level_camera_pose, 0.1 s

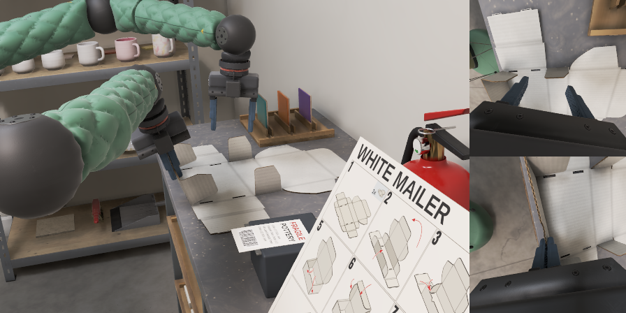R -159 474 1179, 21 95 23, 93 -27 26, 2. L -37 433 1341, -11 99 -3, 99 11 -3, 74. Base. Camera 1331, -3 36 93, 100 7 0
R460619545521595523593473526002 L491608585489599497599511497074 B500500500

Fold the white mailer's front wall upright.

R462618545505598519596490527000 L498610592487599497599513498074
